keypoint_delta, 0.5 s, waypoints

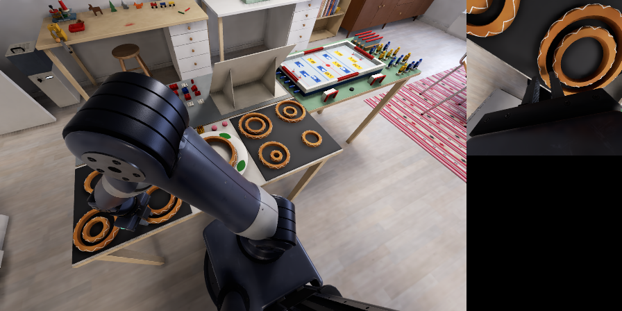R -302 647 158, 1 100 0, 20 0 98, 23. Base. Camera 694, 0 84 54, 100 0 0

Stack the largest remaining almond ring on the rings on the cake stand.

R497525499500499500500499500 B500500500
